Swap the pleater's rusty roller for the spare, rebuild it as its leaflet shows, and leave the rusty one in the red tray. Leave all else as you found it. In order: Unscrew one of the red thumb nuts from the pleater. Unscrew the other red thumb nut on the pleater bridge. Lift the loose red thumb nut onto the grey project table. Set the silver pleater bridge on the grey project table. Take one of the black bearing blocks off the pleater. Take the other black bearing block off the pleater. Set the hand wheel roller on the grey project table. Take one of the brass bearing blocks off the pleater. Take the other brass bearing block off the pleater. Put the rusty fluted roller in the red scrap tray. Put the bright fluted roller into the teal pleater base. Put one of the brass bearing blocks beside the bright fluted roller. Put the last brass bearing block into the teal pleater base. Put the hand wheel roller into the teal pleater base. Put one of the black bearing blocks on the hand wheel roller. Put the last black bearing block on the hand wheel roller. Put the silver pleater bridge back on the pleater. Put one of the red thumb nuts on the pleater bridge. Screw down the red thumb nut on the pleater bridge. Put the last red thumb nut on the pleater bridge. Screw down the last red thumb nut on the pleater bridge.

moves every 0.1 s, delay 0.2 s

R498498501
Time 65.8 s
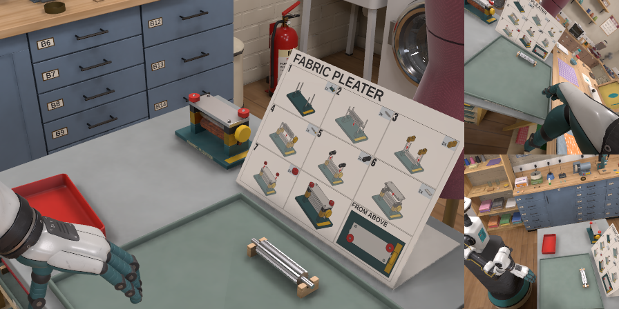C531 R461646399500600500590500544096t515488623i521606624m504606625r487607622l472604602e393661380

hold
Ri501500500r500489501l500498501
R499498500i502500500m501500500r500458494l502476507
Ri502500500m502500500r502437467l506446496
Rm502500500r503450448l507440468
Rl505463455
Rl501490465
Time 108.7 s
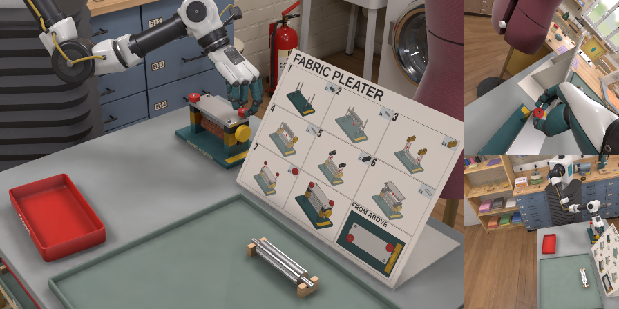C531 R511668570501600500578500437020t515529625i524563626m507564626r490540566l478539560e418651595

Rt501513496i499491497m500494497r500501498l501501498
Rt502518494i498487496m499489496r500500497
R499499502500493500500t502518494i498487496l501500497
R498499501500472500500r500500497l501500497
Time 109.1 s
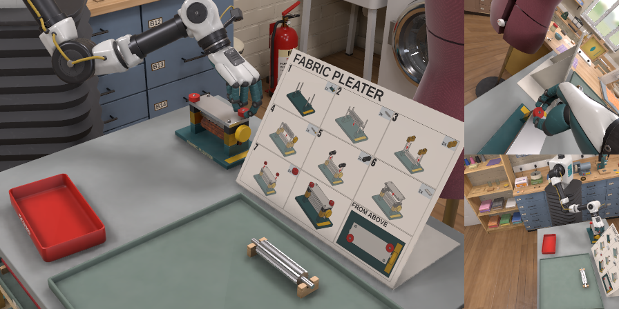C531 R511669570500600500578500437018t515531624i524564626m507564625r490540565l479540559e418651596

R498499501500454500500t502518494r500500497
R498498501500446500500r500500497l500500498
R498498501501448500500r500500497l500500498
R499498501501466500500
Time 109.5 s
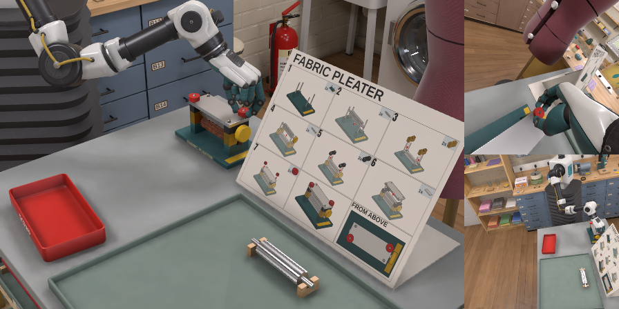C531 R511669570500600499599500490016t516532624i524563626m505563625r490540561l479540555e412648581

Rt500514495i498491497m501493497l500500498
Rt500506498i499497499m500498499r500500501l501500500
R499497502500503499500t500499500i500501500m500501500l500500501
R499496502500520500500t500498500i500503500m499503500
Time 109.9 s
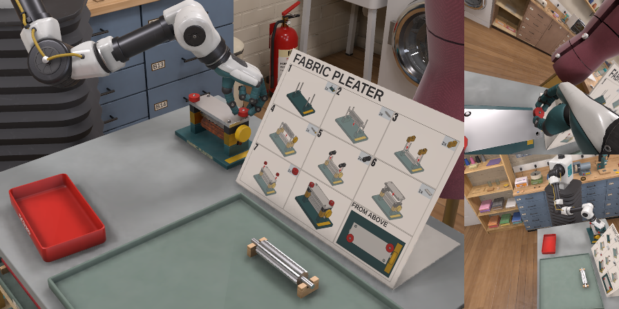C531 R511669570500600500598500519018t515531624i524563626m506563625r490540559l479540553e412644574

R499495502500540500500t500496500i500505500m500505500
R499495502500551500500t500494500i500507500m500506500r500500502l500500502
R499496502500555500500t500498500i500502500m501501500r500500504l501499505
R500499501499542500500t500505500i499494500m501495500r500501505
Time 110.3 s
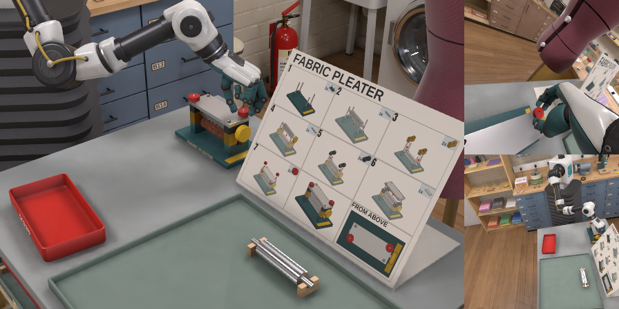C531 R511668570500600501598500480025t515528624i524568626m505568625r490540560l478540554e412647580

R500502501498520500500t500505500i499494500m501490500
R499502500t500504500i500494500m500501500l500500501
Rt500503500i500500499r500500501
R498500501t500504499i500496499m500496499
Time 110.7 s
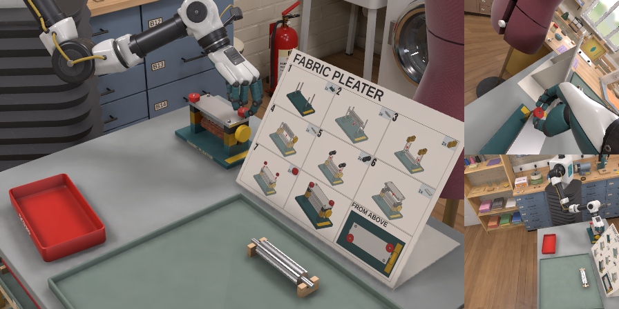C531 R511669570500600500578500437021t515529624i524565626m506565626r490540565l479539559e418651595

R499499501500500500500t501511497i499492498m500490498r500500498l500501498
Rt501515495i498488497m500488496r500500497l501500497
R499499501500486500500t502517494i498488496r500500497l501500497
R499499501500463500500r500500497l501501497
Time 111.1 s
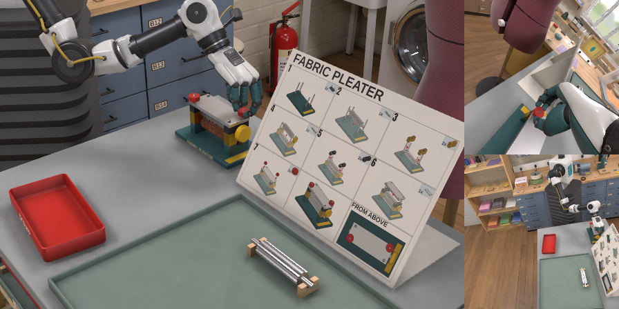C531 R511669570500600500578500437018t515531624i524564626m506564626r490540565l479539558e418652596

R498498501500449500500t501515495i498492497m500493497r500500497l501500498
R498498501500446500500t501517494i498491497m500492497r500500497l500500498
R499497501501454500500i498490497r500500497l500500498
R499497502501475500500i498489497l500500498
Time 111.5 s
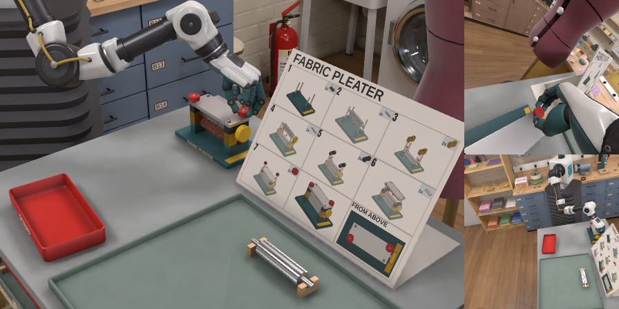C531 R511669570500600499599500487017t516532624i524564625m506564625r490540561l479540555e413649584

Rt500510497i499493498m500495498
Rt500502500i500499500m500499500r500500501l500500501
R499497502500508499500t500499500i500502500m500502500
R499496502500528500500t501497500i500504500m500504500
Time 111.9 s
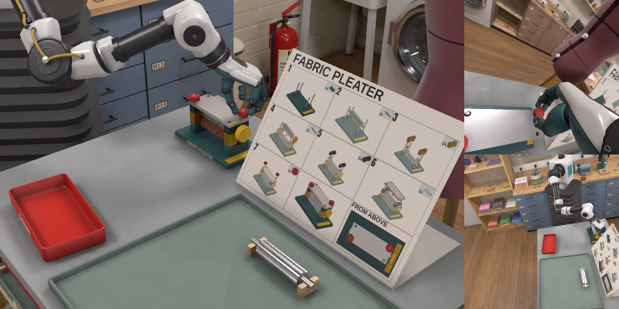C531 R511669570500600500598500519018t515531624i525564625m506564625r491540559l479539553e412644574

R499495502500546500500t501495500i499506500m500505500r500500502l500500501
R500495502500554500500t500494500m500505500r500500503l500500502
R500496502499553500500t499503501i499495500m500495500r499500506l500499505
R500500502499534500500t499504501i500491500m500495500
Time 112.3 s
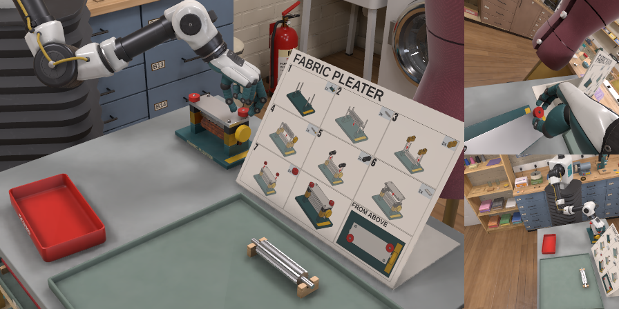C531 R511668570500600501596500473027t516527624i524569625m506569625r491540561l479540555e412648582

R500502501499513500500t499505500i500495500m500495500
R498502500t500506500i500501500m500500499
Rt500506499i499497499m500497499
Rt501512496i499492497m500493497r500500497l501501498
